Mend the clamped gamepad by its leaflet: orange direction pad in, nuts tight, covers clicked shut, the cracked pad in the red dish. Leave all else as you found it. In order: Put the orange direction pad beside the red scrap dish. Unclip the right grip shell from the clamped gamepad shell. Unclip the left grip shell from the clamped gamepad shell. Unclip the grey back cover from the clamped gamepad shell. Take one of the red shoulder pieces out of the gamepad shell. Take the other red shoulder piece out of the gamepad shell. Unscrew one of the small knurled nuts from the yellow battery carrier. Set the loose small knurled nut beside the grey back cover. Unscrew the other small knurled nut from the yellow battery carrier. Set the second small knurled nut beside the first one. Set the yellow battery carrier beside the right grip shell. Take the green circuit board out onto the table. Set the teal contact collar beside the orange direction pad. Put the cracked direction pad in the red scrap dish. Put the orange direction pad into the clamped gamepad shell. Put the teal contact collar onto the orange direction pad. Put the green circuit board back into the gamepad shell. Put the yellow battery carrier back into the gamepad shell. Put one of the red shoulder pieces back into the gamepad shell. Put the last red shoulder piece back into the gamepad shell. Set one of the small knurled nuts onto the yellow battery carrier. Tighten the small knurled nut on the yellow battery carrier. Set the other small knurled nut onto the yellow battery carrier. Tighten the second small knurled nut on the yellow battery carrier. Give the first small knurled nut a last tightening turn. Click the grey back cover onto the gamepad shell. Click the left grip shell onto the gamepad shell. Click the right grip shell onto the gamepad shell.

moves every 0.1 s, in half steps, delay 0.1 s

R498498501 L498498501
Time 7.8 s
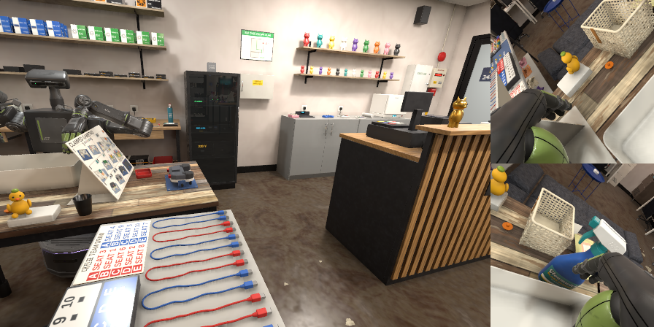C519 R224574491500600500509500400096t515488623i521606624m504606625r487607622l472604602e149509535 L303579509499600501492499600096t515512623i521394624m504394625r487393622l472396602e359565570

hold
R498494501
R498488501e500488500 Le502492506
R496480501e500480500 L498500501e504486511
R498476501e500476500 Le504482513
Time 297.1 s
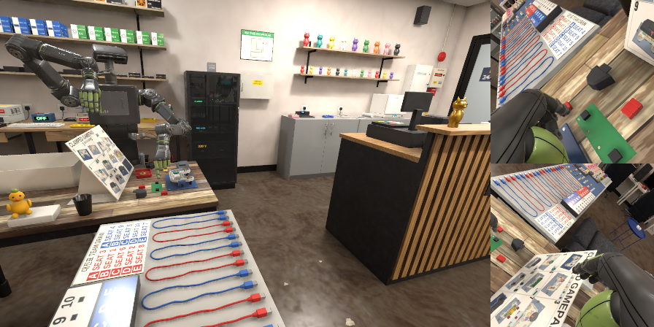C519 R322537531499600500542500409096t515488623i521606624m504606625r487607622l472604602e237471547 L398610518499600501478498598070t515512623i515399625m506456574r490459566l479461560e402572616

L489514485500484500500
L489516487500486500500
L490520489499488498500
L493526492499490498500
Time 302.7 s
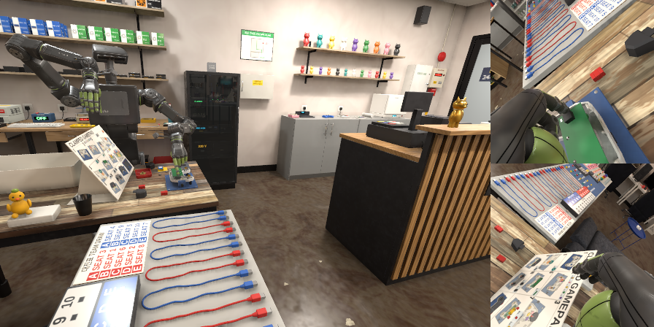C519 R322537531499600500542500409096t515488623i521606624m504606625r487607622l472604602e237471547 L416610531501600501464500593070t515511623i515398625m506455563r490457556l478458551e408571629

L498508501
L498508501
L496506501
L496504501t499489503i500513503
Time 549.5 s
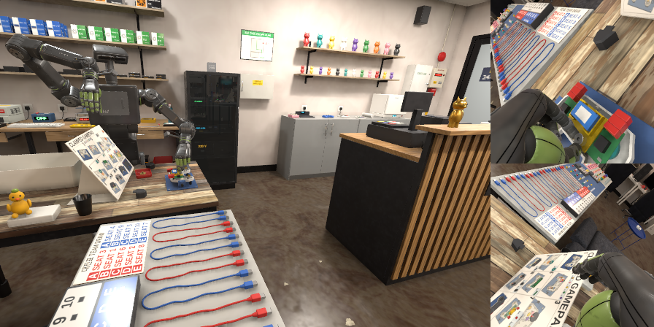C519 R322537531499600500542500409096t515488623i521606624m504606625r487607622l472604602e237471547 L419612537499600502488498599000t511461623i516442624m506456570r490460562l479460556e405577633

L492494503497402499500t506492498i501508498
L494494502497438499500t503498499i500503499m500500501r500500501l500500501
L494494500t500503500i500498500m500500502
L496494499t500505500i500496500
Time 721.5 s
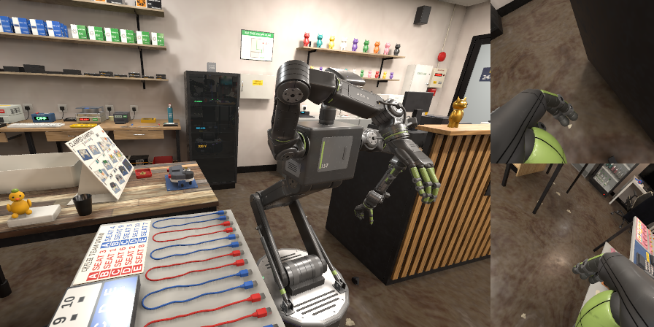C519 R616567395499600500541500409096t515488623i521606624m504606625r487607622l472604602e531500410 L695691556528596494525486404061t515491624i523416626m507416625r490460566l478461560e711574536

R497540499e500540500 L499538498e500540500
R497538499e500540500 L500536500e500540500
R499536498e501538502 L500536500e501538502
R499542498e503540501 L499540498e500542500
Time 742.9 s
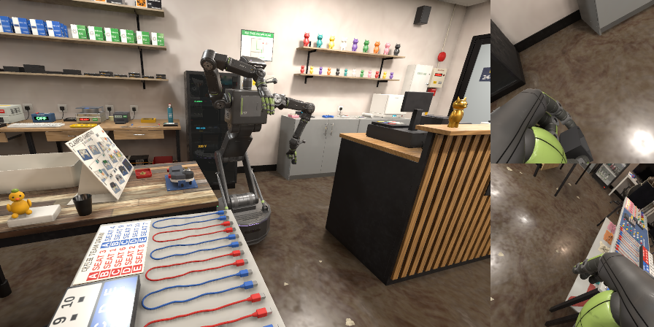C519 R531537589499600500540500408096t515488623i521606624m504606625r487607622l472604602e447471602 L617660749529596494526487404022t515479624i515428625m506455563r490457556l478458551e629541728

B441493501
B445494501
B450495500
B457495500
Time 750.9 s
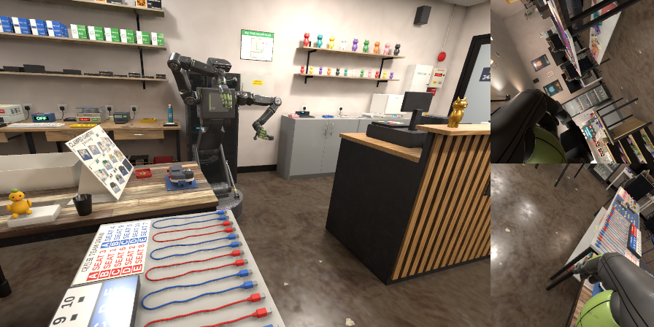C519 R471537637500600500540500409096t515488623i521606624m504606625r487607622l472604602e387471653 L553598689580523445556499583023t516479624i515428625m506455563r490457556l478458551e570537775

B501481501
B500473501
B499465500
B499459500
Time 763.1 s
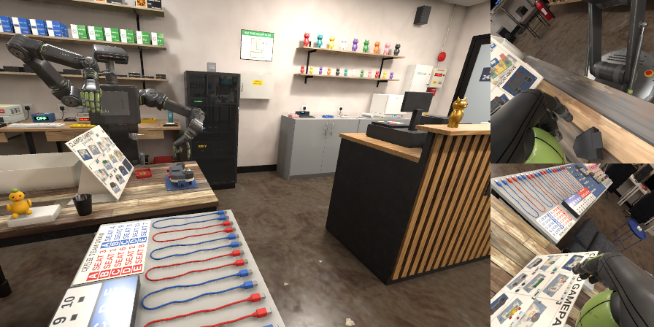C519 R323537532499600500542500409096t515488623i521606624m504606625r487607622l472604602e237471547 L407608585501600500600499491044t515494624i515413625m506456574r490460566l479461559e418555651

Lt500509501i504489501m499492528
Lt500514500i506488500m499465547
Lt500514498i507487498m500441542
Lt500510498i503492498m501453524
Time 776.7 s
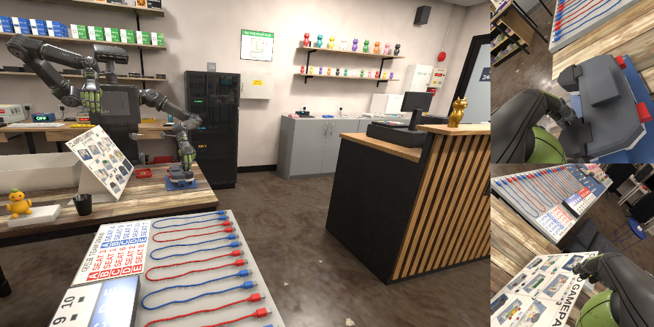C519 R323537532499600500542501409096t515488623i521606624m504606625r487607622l472604602e237471547 L422612550499600500439500579038t515480624i524427626m506428626r490457556l478459551e414565646

Lt501480495
Lt501481496m500511496
L496490501t502479495m500512496
L496492501t501481496i499512498m500510497
Lt500493499i500504499m500504499
L496492501t500501500i500499500m500499500
Lt500503500i500497500m499497500
Lt500505500i500495500m499495500
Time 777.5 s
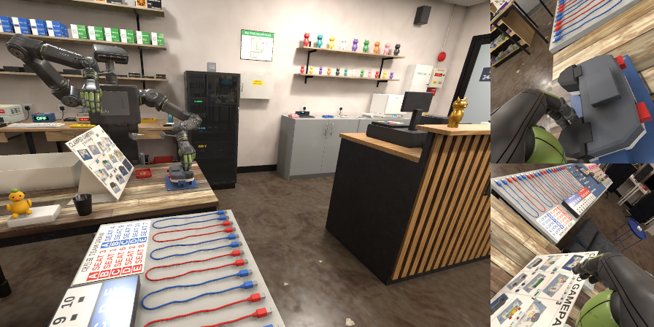C519 R323537532499600500542500409096t515488623i521606624m504606625r487607622l472604602e237471547 L422612550500600499439500579042t514482625i524425626m506426626r490457556l478459551e414565646

Lt500512499i499488499m500488499r500501502l500500503
Lt500509500i499490499m500491499r500502506l500501503
Lt501505500i499495499r500501504l501502506
Lr500501503l500501503
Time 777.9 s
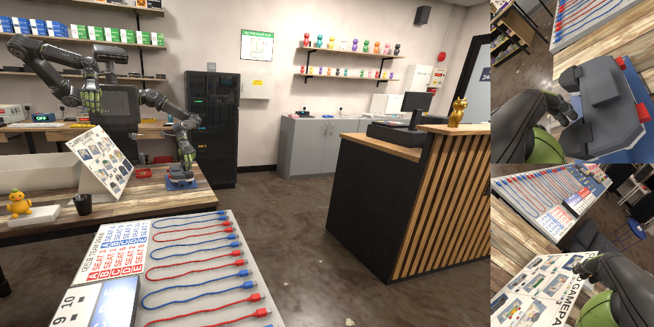C519 R323537532499600500542500409096t515488623i521606624m504606625r487607622l472604602e237471547 L422611550499600499439500579062t514492624i524414625m506415625r490459560l478459553e414565646

L498498501i500501500m500501500r500500502
Lt500499500l500500502
Lr500500502
Lr500500502
L498494501r500500502l501500502
L498482501r500500502
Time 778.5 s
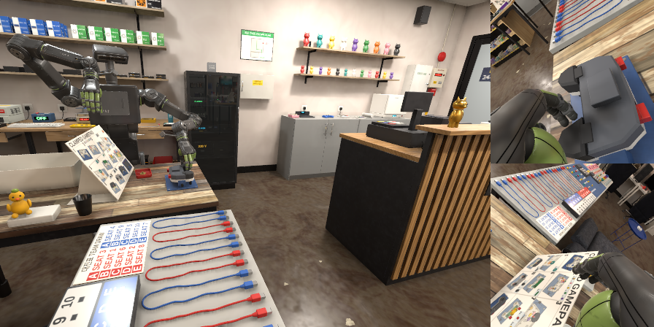C519 R323537532499600500542500409096t515488623i521606624m504606625r487607622l472604602e237471547 L422611550499600499439500579061t515491624i523415625m506416625r490459563l478460558e414565646

L498466501
L498458501r500501501
L496458501
L498464501l500501500
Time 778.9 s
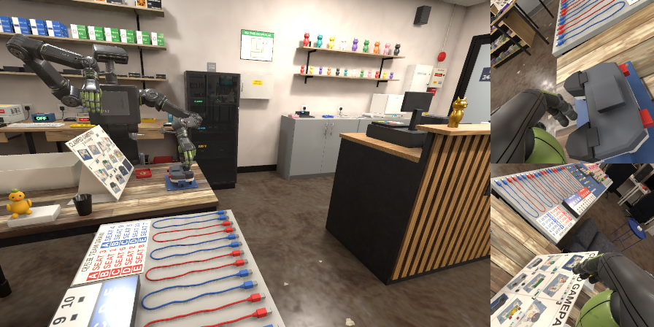C519 R323537532499600500542500409096t515488623i521606624m504606625r487607622l472604602e237471547 L422606550499600499439500579061t515491624i523415625m506416625r490459565l479460559e415563646

L499470503t500506500i500494500m501494500
L499472503t500517500i500483500m501482500
L498472501t500520498i500480499m500479500
L498472501t500515498
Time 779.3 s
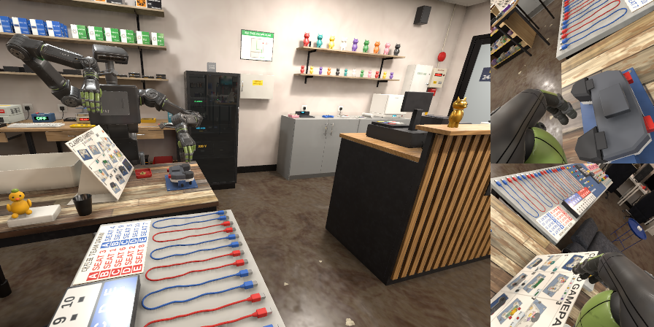C519 R323537532499600500542500409096t515488623i521606624m504606625r487607622l472604602e237471547 L422599550499600499439500579074t515497625i524408626m506409625r490460566l479461559e416561645

L496474501
L498474501m500498500e505486496
L498472501
L498472501500498500500
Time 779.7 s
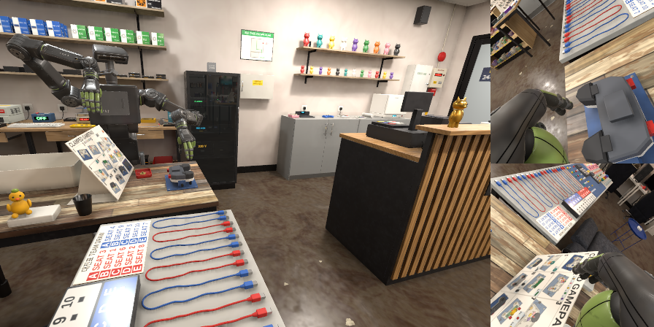C519 R323537532499600500542500409096t515488623i521606624m504606625r487607622l472604602e237471547 L422594550499600499439500579096t515512623i524394624m506394625r490460566l478461559e416559645

L498472501
L498472501
L496474501
L496472501
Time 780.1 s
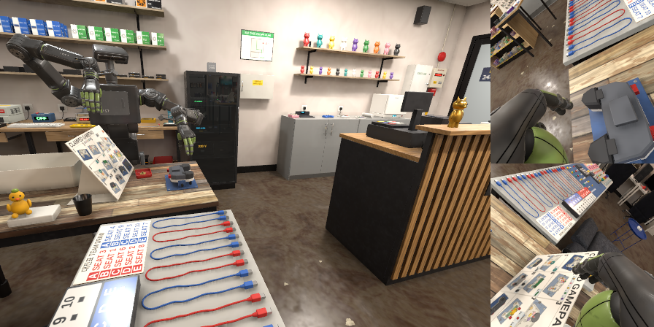C519 R323537532499600500542501409096t515488623i521606624m504606625r487607622l472604602e238471547 L422588550499600499438500579096t515513623i524394624m506394625r490460566l478461559e417557644

L498472501
L499472503
L498474501
L498484501
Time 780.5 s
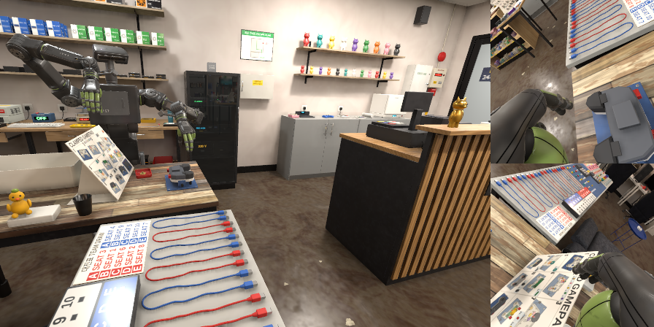C519 R323537532499600500542500409096t515488623i521606624m504606625r487607622l472604602e238471547 L422583550499600499438500579096t515513623i524394624m506394625r490460566l478461559e418555643

hold
hold
hold
hold
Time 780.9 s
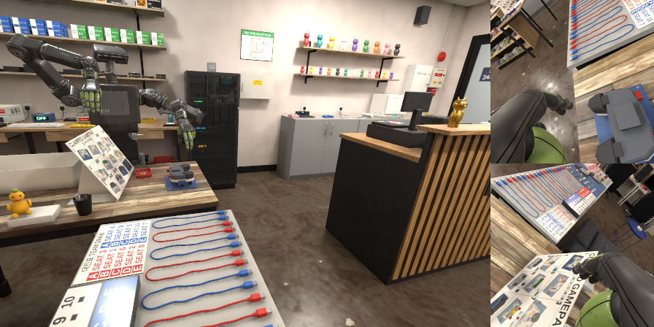C519 R323537532499600500542500409096t515488623i521606624m504606625r487607622l472604602e238471547 L422581550499600499438500579096t515513623i524394624m506394625r490460566l478461559e418555642

hold
hold
hold
hold
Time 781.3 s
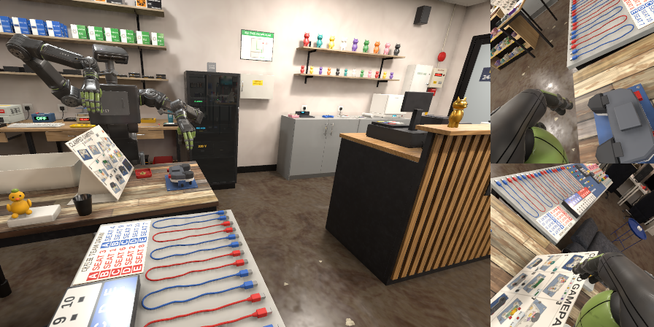C519 R323537532499600500542500409096t515488623i521606624m504606625r487607622l472604602e238471547 L422581550499600499438500579096t515513623i524394624m506394625r490460566l478461559e418555642

hold
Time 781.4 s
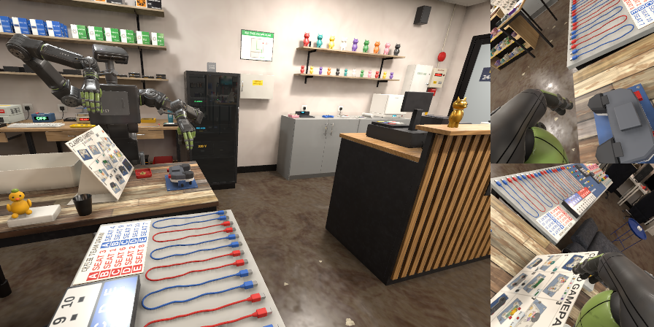C519 R323537532499600500542500409096t515488623i521606624m504606625r487607622l472604602e238471547 L422581550499600499438500579096t515513623i524394624m506394625r490460566l478461559e418555642

hold
hold
hold
hold
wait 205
done
